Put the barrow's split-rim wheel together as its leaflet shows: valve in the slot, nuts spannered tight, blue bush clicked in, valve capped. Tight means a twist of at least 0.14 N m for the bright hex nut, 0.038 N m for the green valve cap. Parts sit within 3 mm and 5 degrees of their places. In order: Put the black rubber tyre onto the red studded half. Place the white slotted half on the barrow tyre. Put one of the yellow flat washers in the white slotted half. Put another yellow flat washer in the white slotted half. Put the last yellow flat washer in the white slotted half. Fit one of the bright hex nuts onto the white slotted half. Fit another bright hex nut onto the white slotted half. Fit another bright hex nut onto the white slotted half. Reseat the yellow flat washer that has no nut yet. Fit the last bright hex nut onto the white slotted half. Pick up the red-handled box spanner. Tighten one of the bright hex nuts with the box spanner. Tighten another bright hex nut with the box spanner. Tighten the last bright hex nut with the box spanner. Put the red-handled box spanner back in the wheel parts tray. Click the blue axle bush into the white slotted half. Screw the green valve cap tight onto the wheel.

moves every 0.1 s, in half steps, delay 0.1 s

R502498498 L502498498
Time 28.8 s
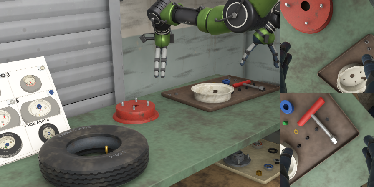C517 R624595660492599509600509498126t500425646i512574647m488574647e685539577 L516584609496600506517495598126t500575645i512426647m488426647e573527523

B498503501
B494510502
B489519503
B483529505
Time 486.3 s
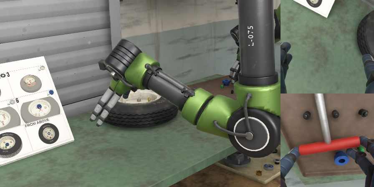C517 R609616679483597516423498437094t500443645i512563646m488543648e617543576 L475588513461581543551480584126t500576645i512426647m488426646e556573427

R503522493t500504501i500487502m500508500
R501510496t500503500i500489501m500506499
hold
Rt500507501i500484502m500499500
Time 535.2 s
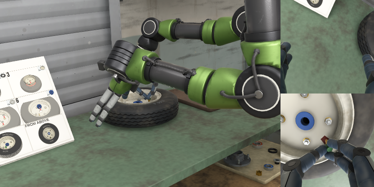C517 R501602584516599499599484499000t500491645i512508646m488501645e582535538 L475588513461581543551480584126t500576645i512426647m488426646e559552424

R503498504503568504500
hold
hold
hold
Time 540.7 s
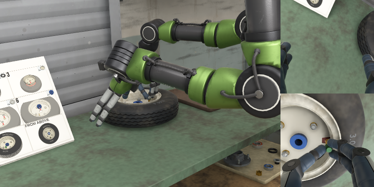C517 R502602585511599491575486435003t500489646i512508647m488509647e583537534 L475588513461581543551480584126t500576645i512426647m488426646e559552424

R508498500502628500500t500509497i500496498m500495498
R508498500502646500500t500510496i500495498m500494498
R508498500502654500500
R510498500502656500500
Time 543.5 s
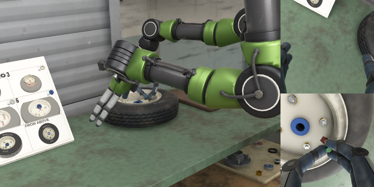C517 R502602585515599496596484479000t500489646i512506646m488507646e583536536 L475588513461581543551480584126t500576645i512426647m488426646e559552424

R500496500503528504500
hold
hold
hold
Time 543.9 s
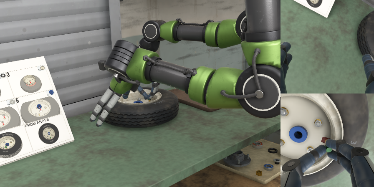C517 R502602585513599494591486460000t500490645i512506646m488507646e584537535 L475588513461581543551480583126t500576645i512426647m488426646e559552424

hold
Rt500507497i500498498m500497498
Rt500502498i500502499m500501499
Rt500496500i500506500m500506500
Rt500494500i500508501m500507500
Rt500494500i500508501m500507500
Ri500507501m500505501
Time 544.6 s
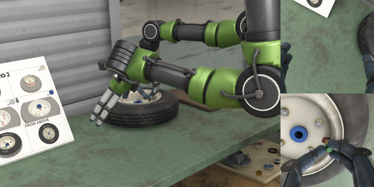C517 R502602585513599494591486460006t500487645i512510646m488511646e584537535 L475588513461581543551480584126t500576645i512426647m488426646e559552424

Rt500498500i500503500m500502500
Ri500501500
R504500499500478500500i500499500
R504500497500434500500
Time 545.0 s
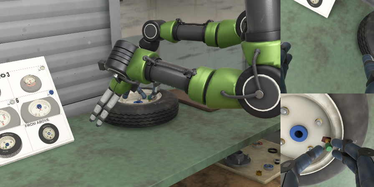C517 R502602585513599494591486460015t500484645i512516647m488515646e584537535 L475588513461581543551480584126t500576645i512426647m488426646e559552424

R503498495500390500500
R503498493500362500500
R503498493500350502500
R501498494498344502500
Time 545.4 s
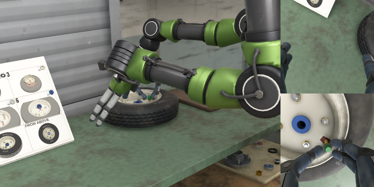C517 R502602584515599501599485505015t500484645i512515647m488515646e583536537 L475588513461581543551480583126t500576645i512426647m488426646e559552424

R501498494498344502500
R503496495498344502500
R505496497498344500500
R507496496498344500500
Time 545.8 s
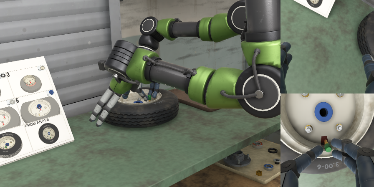C517 R502602584509599512561485578015t500484645i512515647m488515646e578530542 L475588513461581543551480584126t500576645i512426647m488426646e559552424

R507496496498344498500
R507498496498344498500
R508498498498344498500
R508498498498344498500t500500501
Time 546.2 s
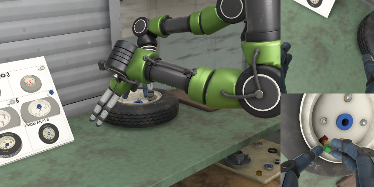C517 R503602584497599515481485597014t500484645i512515647m488515646e571522546 L475588513461581543551480584126t500576645i512426647m488426646e559552424

R508496500500344498500
R508496500500344498500
R506496501500344498500
R506498501500344498500
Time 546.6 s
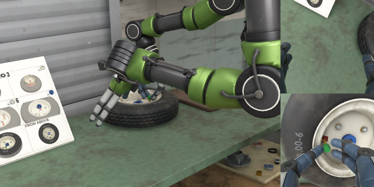C517 R503602584487599507414485549014t500485646i512515647m488515646e566517546 L475588513461581543551480584126t500576645i512426647m488426646e559552424

R505498503502344498500t500499500
R505498503502344498500
R503496504502344498500
R501498504502344500500
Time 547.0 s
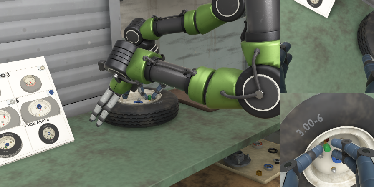C517 R503602585486599495407485467014t500484646i512515647m488515646e568522541 L475588513461581543551480584126t500576645i512426647m488426646e559552424

R500498502502344500500
R500498502502344500500
R498498500504344501500
R498498500502346502500
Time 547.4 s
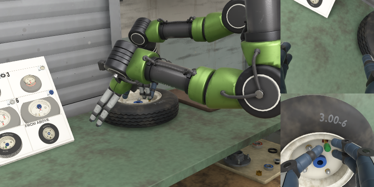C517 R503602585495599485464485408014t500484646i512515647m488515646e575530536 L475588513461581543551480583126t500576645i512426647m488426646e559552424

R498498498502346502500
R498498498502346502500
R498498500503366504500
R498498502503410504500
